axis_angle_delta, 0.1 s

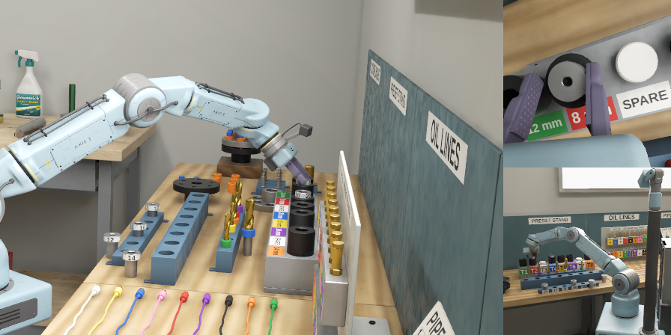R 738 -365 140, 28 -65 -71, -92 -40 0, 44. Base. Camera -975 -1392 563, 81 56 -20, 57 -82 6

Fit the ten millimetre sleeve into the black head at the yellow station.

position: -0.3 0.1 1.3
base: 0.0 0.0 0.0
